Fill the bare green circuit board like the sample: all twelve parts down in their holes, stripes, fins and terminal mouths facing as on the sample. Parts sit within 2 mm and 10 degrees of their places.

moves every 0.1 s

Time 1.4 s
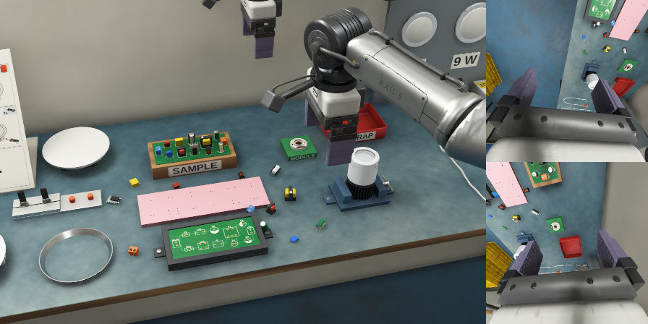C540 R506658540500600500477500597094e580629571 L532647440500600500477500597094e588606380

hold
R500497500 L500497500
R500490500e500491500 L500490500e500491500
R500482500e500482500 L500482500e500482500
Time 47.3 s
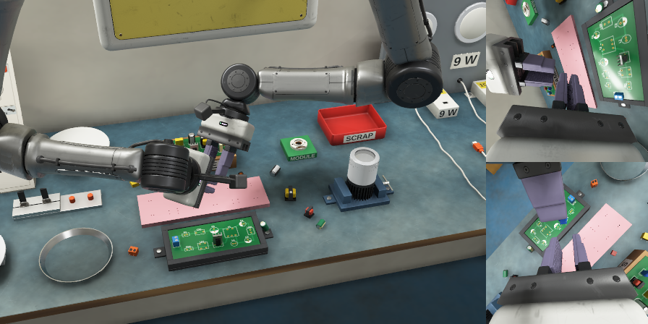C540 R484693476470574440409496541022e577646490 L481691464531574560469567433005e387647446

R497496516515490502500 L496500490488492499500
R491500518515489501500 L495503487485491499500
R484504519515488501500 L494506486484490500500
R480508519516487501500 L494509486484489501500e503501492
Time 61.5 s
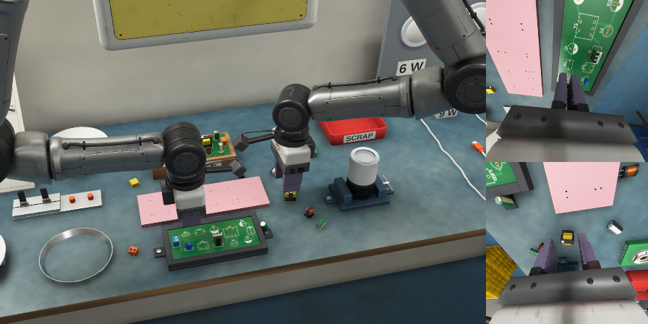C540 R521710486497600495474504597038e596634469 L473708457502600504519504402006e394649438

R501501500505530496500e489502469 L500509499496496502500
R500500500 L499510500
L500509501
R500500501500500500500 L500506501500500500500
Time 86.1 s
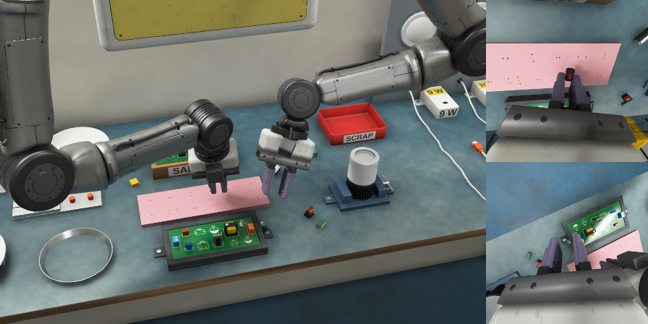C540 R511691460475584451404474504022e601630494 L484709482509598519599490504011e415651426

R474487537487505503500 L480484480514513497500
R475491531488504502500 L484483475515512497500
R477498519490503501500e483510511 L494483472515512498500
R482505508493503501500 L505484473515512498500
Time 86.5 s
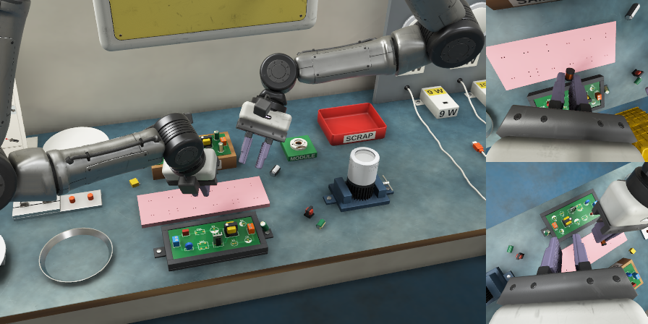C540 R500687473470573439405472514022e594633503 L478701472518591537598487483011e399644417

R491505500496502501500 L519488481516512499500
L528493490516511499500
L531497500516511500500e514505502
L528500505516510500500e513507507
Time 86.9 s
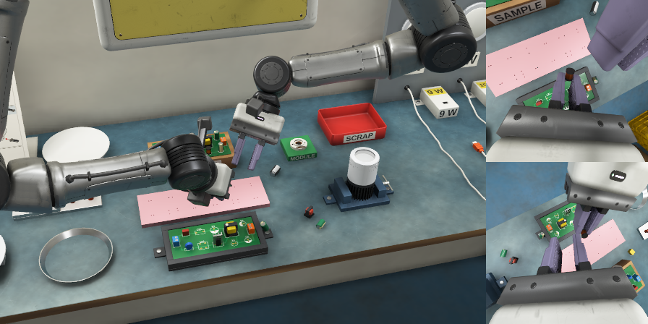C540 R498688473468571437405472517022e592634503 L487698467526582552594491467011e401643413

R499501500 L521502507514508500500
L516502506511506501500
R500500500 L508501503506504501500
L503500501
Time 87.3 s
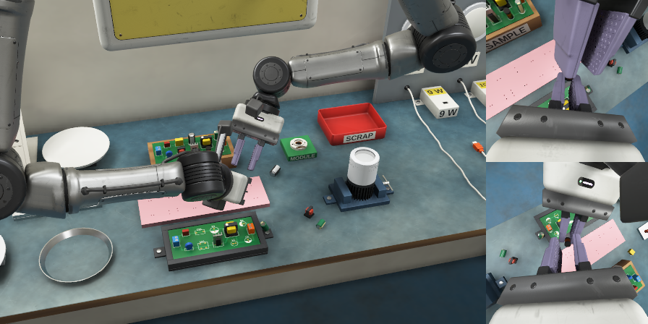C540 R498688473468571437405472517022e592634503 L495698470531571563589500455011e406645416

hold
hold
R499504496500500499500
R497508492
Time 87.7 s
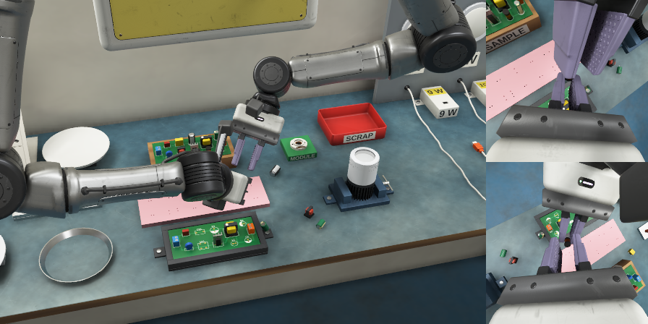C540 R498689473468571437405473517022e591635503 L495698470532571563589500455011e405645416

R496508492500500499500
R497505495
R499503497
R500503498
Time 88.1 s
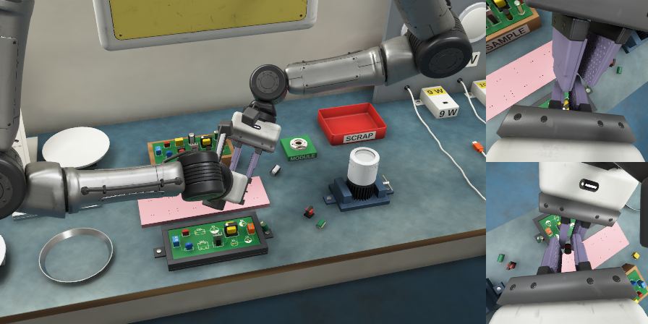C540 R497691470469571437405473517022e590636501 L495698470532571563589500455011e405645416

hold
hold
R500500500500500500478
hold
hold
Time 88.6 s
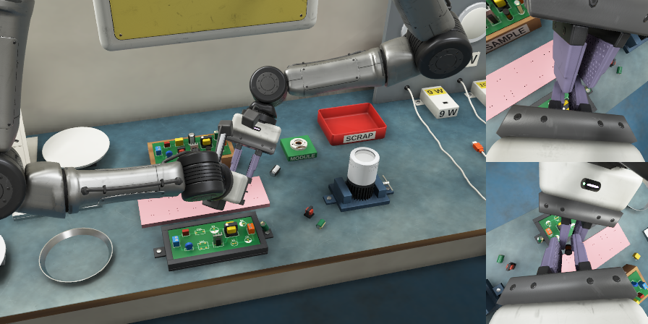C540 R497692470469571437405473517021e590637501 L495698470532571563589500455011e405645416

hold
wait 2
L500500500500500500510
L500500500500500500508
hold
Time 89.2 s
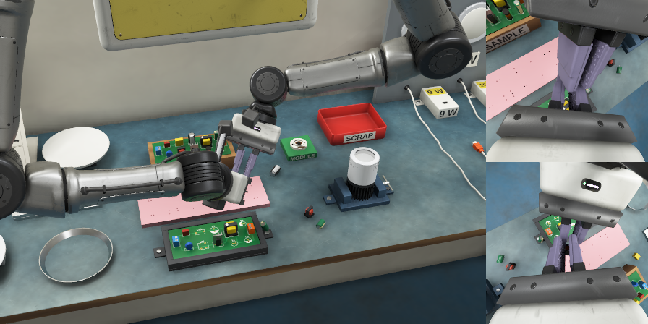C540 R497692470469571437405473517011e590637501 L495698470532571563589500455011e405645416

hold
hold
hold
R500499501 L499499499
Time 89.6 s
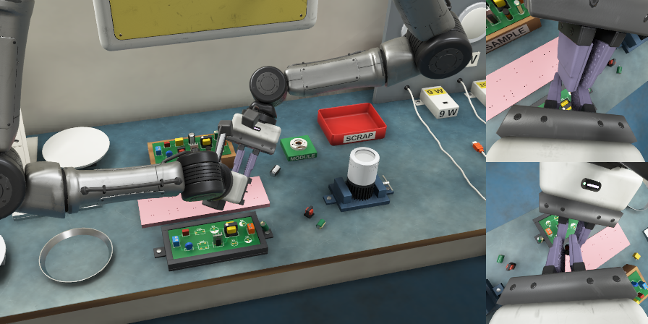C540 R497692470469571437405473517011e590637501 L495698470532571563589500455019e405645416

R502494505 L497492493
R505490508501500500500 L492487488
R505490504506498498500 L482490489498503502500
R503493497512497497500 L471499496497507505500
